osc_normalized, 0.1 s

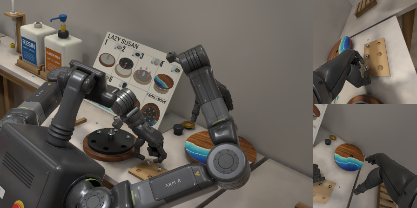R 560 -170 245, 0 0 -100, 100 0 0, 96, tips 15 -12 123, 21 106 124, 4 106 125, -13 107 122, -28 104 102. L 484 -19 19, 0 0 -100, -52 86 0, 16, tips 17 -25 106, 17 -68 108, 6 -43 74, -10 -41 66, -21 -39 60. Camera -443 -940 890, 64 63 -45, 72 -69 7

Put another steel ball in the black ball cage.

[0.000, 0.000, 0.000, 0.000, 0.000, 0.000, -1.00, 0.000, 0.000, 0.000, 0.000, 0.000, 0.000, 0.000, 0.000, 0.000, 0.000, 0.000, 0.000, 0.000, 0.000, 0.000, 0.001, -0.002, -0.023, 0.000, 0.000, 0.000, 0.78, 0.000, 0.000, 0.000, 0.004, 0.007, 0.000, 0.000, 0.000, 0.000, 0.000, 0.000, 0.000, 0.000, 0.000, 0.000]
